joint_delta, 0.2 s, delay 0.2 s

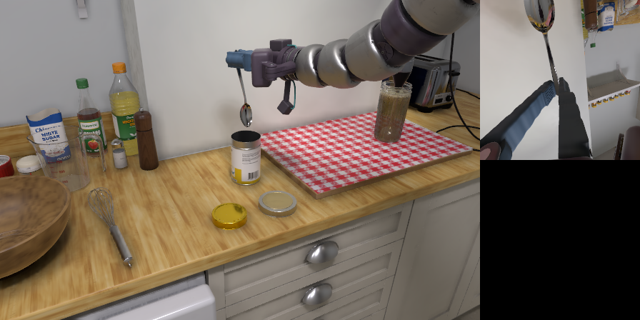R joints 40 14 -14 24 6 -15 17, 779 -404 316, 88 -46 -9, 46 89 0, 11. Torso joints 236. Camera 467 406 493, 31 -83 -46, -94 -34 -1

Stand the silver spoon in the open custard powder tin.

R501508496502515490491489
